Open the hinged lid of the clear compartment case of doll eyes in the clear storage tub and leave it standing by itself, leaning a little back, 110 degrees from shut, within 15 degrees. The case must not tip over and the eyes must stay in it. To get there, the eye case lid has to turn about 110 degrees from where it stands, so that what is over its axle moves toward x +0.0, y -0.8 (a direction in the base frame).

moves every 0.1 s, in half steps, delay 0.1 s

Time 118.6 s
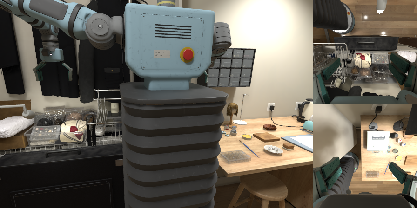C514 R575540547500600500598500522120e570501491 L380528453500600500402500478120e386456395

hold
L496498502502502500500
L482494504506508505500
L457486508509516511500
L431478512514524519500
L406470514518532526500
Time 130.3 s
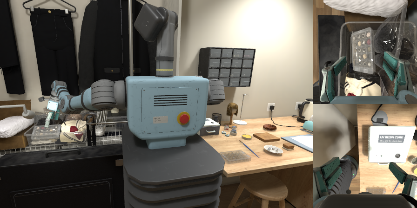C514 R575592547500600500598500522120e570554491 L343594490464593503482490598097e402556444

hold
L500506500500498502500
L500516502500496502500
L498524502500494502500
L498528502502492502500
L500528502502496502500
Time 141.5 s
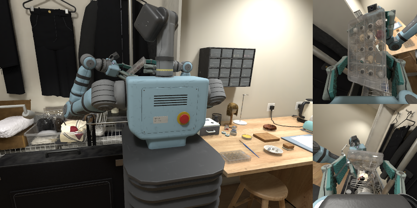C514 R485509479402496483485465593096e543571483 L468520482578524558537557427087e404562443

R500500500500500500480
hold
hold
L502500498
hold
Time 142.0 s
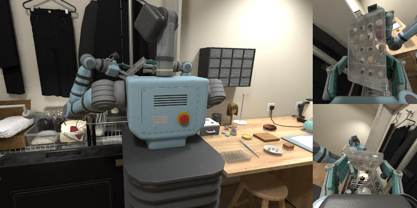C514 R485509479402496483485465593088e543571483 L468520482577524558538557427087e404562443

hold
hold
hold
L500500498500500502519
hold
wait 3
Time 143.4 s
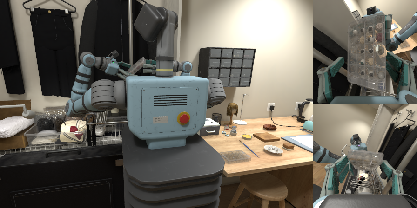C514 R485509479402496483485465593088e543571483 L468518481580528552533552421106e406560446

L505480490476522500500
L511478491478522500497
L519474492480520500500
L525472492486514501500
L531472493490510499500
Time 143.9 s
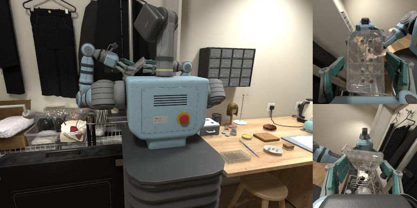C514 R485509479402496483485465593088e543571483 L471512479589537526514533407103e415551457

L529478495494504499500
L520484498498502500500
R500498498 L512488499498502498500
hold
hold
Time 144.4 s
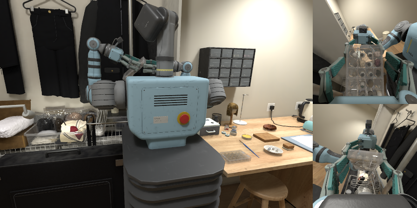C514 R485509479402496483485465593088e543571483 L477507478590538518508527404103e423545463

hold
L500500498502500500479
hold
L500500500
hold
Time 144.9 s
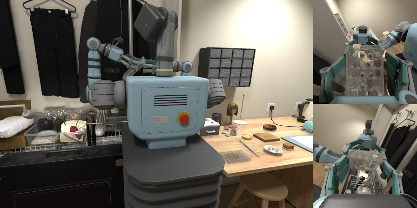C514 R485509479402496483485465593088e543571483 L477507477591538519508528404096e423545463

hold
hold
hold
L500500498500500500490
L500498498500500498500
L496496498501502494500
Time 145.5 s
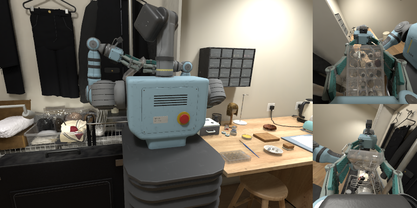C514 R485509479402496483485465593088e543570483 L477507478591538519508528404089e423545463

L494494497501502490500
L490490495501504488500
L488488495499504486500
L487486493499504484500
L485484493501504484500
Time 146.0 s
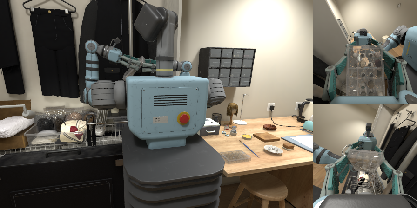C514 R484508479402496483485466593088e541570483 L476506477594530517508528404089e420548461

L484486495501504486500
L490492497499502492500
hold
hold
hold
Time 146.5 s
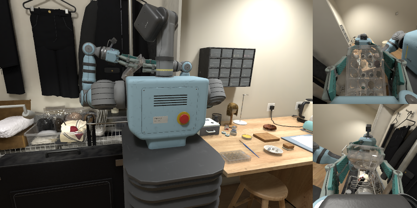C514 R485508479402495483485466593088e542570483 L474504477596523515509527404089e417550459

L492494497
L490492495
L488490495
L488490495
L488490495
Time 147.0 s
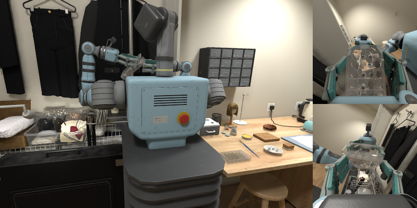C514 R484508479402495483485466593088e541570482 L473503476596523515509527404090e416550458

L488492495
L488494497
L490496497500502500500
hold
L492496497
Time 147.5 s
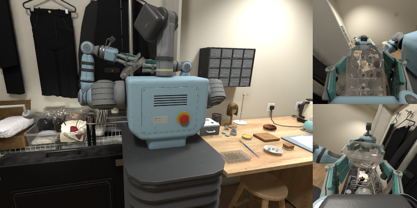C514 R484508479402496483486465593088e541570482 L473502476596522515509527404089e415549458

hold
L488494495500502496500
L484490495501504490500
L480488494501504486500
L480488494501504486500
L482492494501504488500
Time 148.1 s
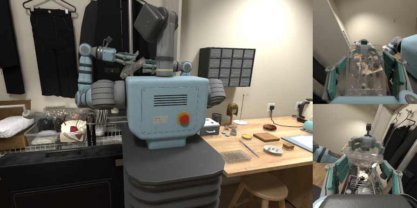C514 R485509479402496483485465593088e542570483 L470500475598512513509527404089e413551456

L484494495501504488500
L490498497
hold
hold
R506498501 L494498497500502502508
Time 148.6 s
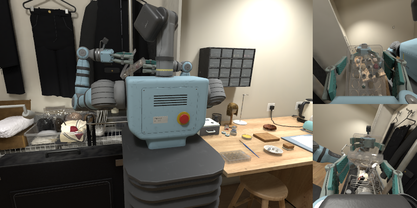C514 R485509479401497483485465593088e542570483 L468499475599504511510527404089e410554453

R506500501 L490496495500502500500
R508500499 L485492493500502496500
R508500499502498500500 L479488492503504494500
R510500499504498500500 L473488490503504492500
R512502499504498500500 L469490489503506488500
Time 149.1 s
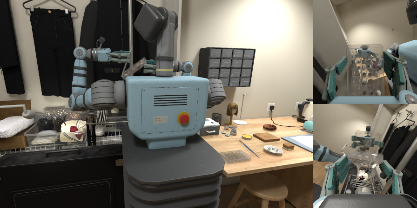C514 R486509479401496484486464592088e544571483 L464497474599500511511528405090e407554450

R510504501 L465494491505506488500
R510504501502498500500 L461498490505506488500
R512504499502498500500 L459504492505508486500
R514502499504498500500 L460510494505508486500
R514502501 L460514494505508486500
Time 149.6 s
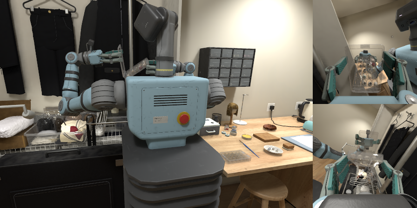C514 R490510479401497484486461591088e549571484 L454496472599485507511531405090e401557441

R512504499502496500500 L462520497507506489500
R512504499502498500500 L464526499507506489500
R512502499502498500500 L466530501507508489500
R512502501 L472532503507508491500
R512502501500498500500 L477534506507506493500
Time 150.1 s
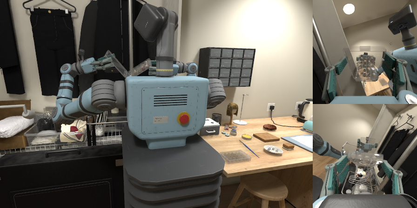C514 R493511479401497483486457589088e555572484 L443503472596471502512533406091e397564433

R510502501500498500500 L483532507507506495500
R508502499500498500500 L488528505507504495500
R506500499 L492518501504502496500
L494512501502502498500
hold
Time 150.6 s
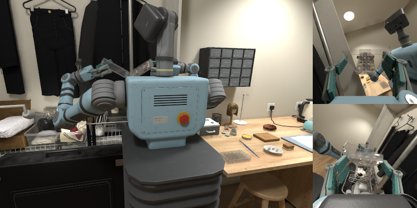C514 R495511479402498483485455588088e559572484 L439510473593464498511535407091e399569431

R502500500 L500502500
hold
hold
L500500498502500502523
hold
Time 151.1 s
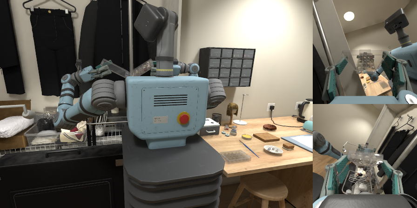C514 R495511479402497483485455588088e559572484 L439510474593464498511535407090e399570431

R500500498500500500500
L502498500502502500500
R500498500 L502498500502500500500
R500498504 L500498502499498506500
R500500504 L498494502499496516500
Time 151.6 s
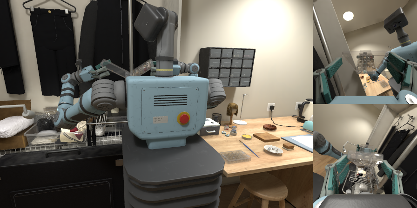C514 R495511480402498482485456588088e559572484 L439510474594465497511536407113e400569431

R500500504 L496490500498492524500
R500500504 L498486500497488532500
R500498504 L498486498495488534500
R500498504 L498486498495488534500
L498486498497488534500
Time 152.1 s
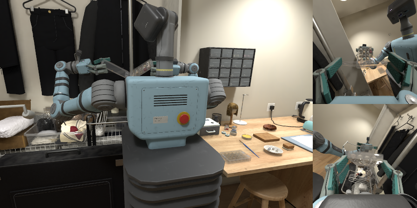C514 R495511481402498482485456588088e559572484 L438507474599491506509536407113e396560433

R498500502 L500484496497488534500
R492500499 L503486494499486532500
R486502499 L505488492501484530500
R484502497 L513486493503482530500
R484502495502502500500 L525484492505482529500
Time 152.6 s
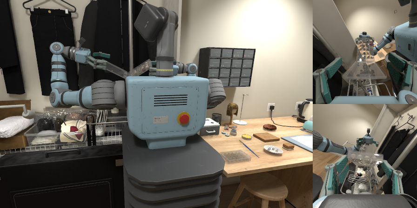C514 R492512481402498482485456588088e556572484 L439504472596522520510538408113e394547438

R486504495 L535482491507480529500
R486504495 L539484491510478527493
R487502493502500500500 L541494492512478523500
R485502493 L539510493514478521500
R485504493 L532532497517478518500
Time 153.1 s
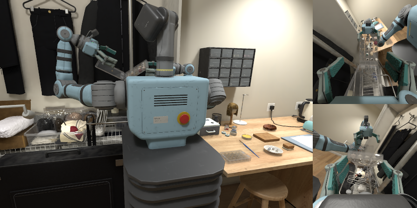C514 R488513480401498483486454588088e548573482 L449501470581542541518549415106e397537443

R483504492 L528550502517478514500
R482502494502500500500 L522558506517480512500
R484502497 L519560510515482509496
R492502497 L525552516509488507500
L530542523506492505500
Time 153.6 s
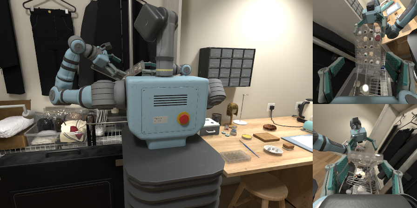C514 R483514478401498483486453587088e540574480 L455515472564543564528564429103e394544438

L534530525
R502498502500500500500 L530520525
L524516522
L517514516
L511510511
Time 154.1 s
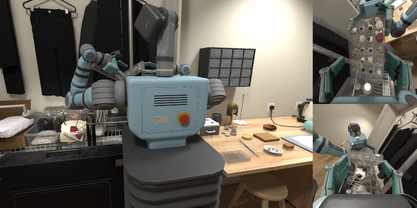C514 R483514478401499483486454587088e540574480 L463521479562542566529566431102e405552448

L507506507
L506504503
hold
L500500500
L500498500500500500479
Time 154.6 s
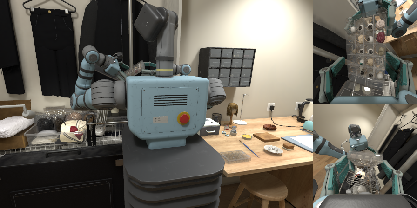C514 R483514478401499483486454587088e540574480 L465522481562542566529566430102e409554452

hold
hold
hold
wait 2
L500500500500500500490
hold
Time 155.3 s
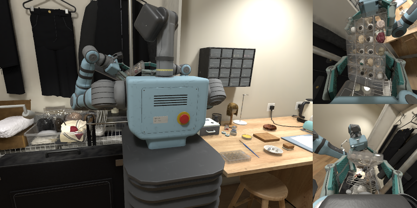C514 R483514478401499483486453587088e540574480 L465522481562542566529566430087e409554452

hold
hold
hold
R502500498500500500522
hold
R500500500
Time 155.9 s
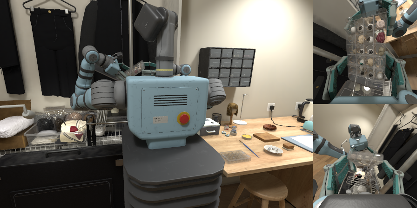C514 R483514478401499484486453587097e540574480 L464522481562542566529566430087e409554452

hold
hold
hold
R506500501
R516500501
R530500505 L494498501502500504500
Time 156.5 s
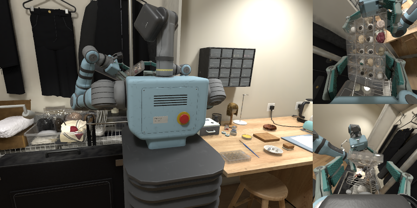C514 R484514478401499483486454587110e540574480 L464522481562542566529566430087e409554452

R543500508 L486498505503500506500
R553500509 L469494511505502512500
R555500509 L444490521508504521500
R547500508 L421486525512506527500
R532500505 L405482528515508529500
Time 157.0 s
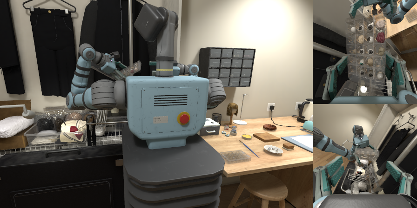C514 R496514480401499484486454587110e561573483 L457521483560546566520571432087e404552448

R516500501 L397480527519508530500
L395480525521506530500
R500500500 L396482523521506530500
L398484523521506532500
L393488525523506532500
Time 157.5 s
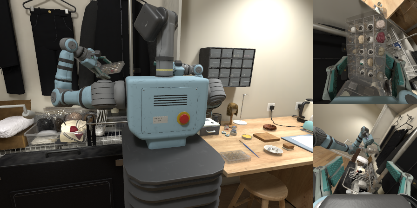C514 R501514481401499484486453587110e570573482 L430516491554550568492583445087e394546438

L395490525521506532500
L393494527521506534500
L395500525519504534500
L396508523517502534500
L396518521515502533500
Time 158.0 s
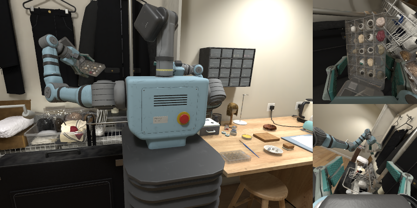C514 R501514481401499484486453587110e570573482 L401514498546551573462585464087e392539435

L400530517511504535500
L403544511505506539500
L411560504498508542500
L422574497494514544500
L435582488490520545500
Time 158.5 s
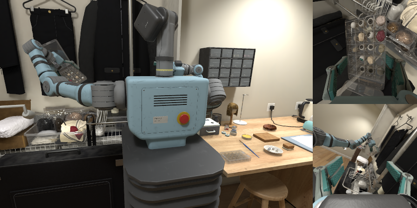C514 R501514481401499484486453587110e570573482 L374525502535558574433571476087e391532434

L447586481486526547500
L458584476484532547500
L466580473482536547500
L472574473482538545500
L476568474484540543500
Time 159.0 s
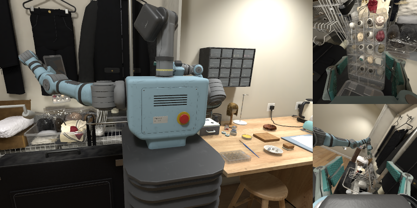C514 R501514481401499484486453587110e570573482 L360548497525577559406535494087e392530435

L476558474484540539500
L476552474484542539500
L476546476486542539500
L476544478487542537500
L476540480485544535500
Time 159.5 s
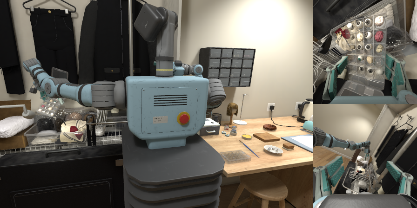C514 R501514481401499483486453587110e570573482 L353564490512591540405499531087e392535436

L478534480485544535500
L478530482485544535500
L477526484485544533500
L479522484485546533500
L483518486483544531500
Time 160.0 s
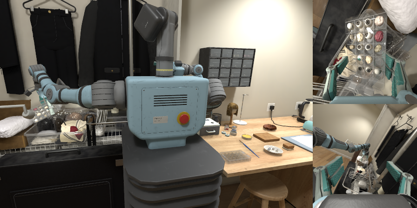C514 R501514481401499483486453587110e570573482 L346574485494597525431478569087e393543436

L483520488483544531500
L483526490483546531500
L486534495486536523500
L493544505491520513500
L499548510495508506500
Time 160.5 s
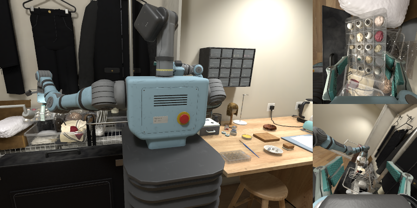C514 R501514481401499483486453587110e570573482 L341581482476596517471476593087e393552434

L501542512
L501532510
L501520506
L502510502
hold
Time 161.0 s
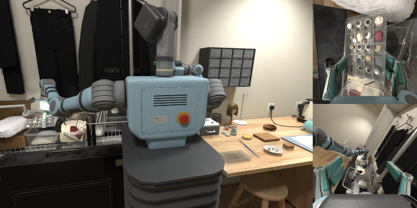C514 R501514481401499483486454587110e570573482 L341592485474595516475478594087e395557434

hold
L500498500
hold
hold
L502506502
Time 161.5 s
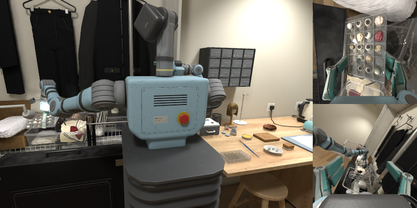C514 R501514481401499483486454587110e570573482 L341592485474595516475477594087e395557434

L502516504
L501528508502502502500
L501536510
L501536512
L501534510500500500500
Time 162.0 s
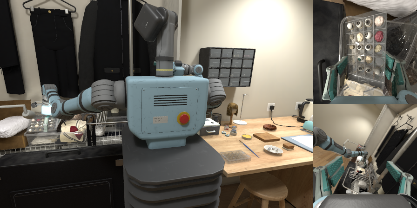C514 R501514481401499483486453587110e570573482 L341600487474595517476477594087e396559434

L501532510
L501530510
L501528508
L501528506
L502522504
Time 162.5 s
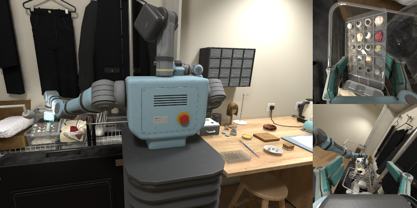C514 R501514481401499483486453587110e570573482 L341609489474595517476477594087e398560437

L502516504
L500510502
L500506500
L500502500
hold
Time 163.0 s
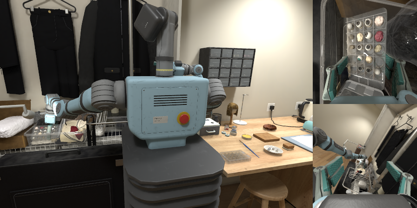C514 R501514481401499483486453587110e570573482 L341613490474595517476477594087e399560438

hold
hold
L500502502500500500510
L500502502500500500508
L500500502
hold
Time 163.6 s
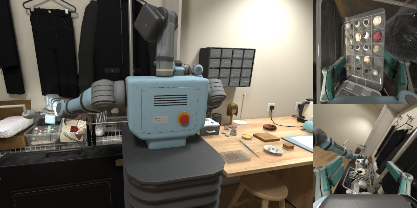C514 R501514481401499483486454587110e570573482 L341613490474595517476477594096e399560439

hold
L500498500
L500494500
L500488498
L500478496
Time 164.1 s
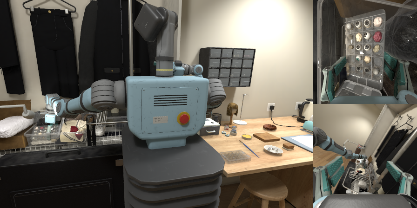C514 R501514481401499483486453587110e570573482 L341612490474595517476477594095e399559439

L499468494
L497458490
L495450486
L491446483
L488442481
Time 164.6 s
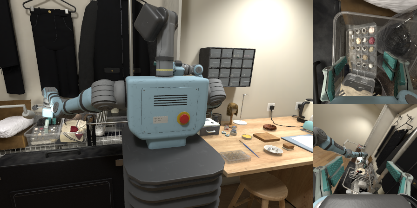C514 R501514481401499483486453587110e570573482 L340601488474595517476477594095e397559436

L488438479
L486436479500500500520
L484436476
L484438476
L487450483
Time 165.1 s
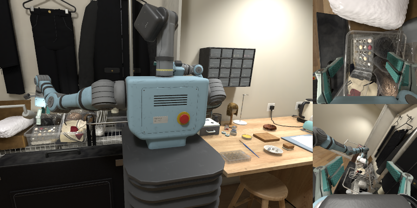C514 R501514481401499483486453587110e570573482 L336584482474595518476476594114e394551434

L491466489
L497484494498500500500
hold
L500500500
hold
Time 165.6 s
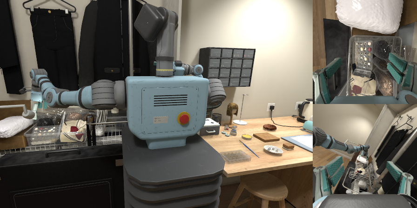C514 R501514481401499483486453587110e570573482 L335578480474595517477477594115e393546435

hold
hold
hold
hold
hold
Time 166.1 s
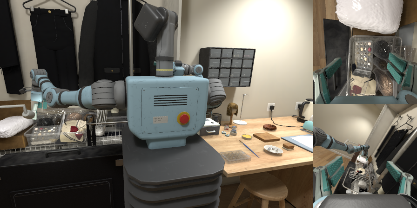C514 R501514481401499483486453587110e570573482 L335578480474595517476477594115e393546435

hold
hold
hold
hold
hold
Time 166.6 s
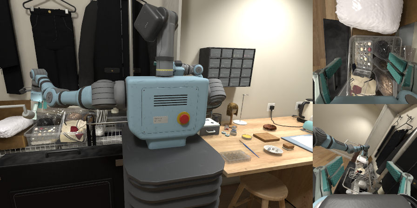C514 R501514481401499483486453587110e570573482 L335578480474595517476477594115e393546435

done
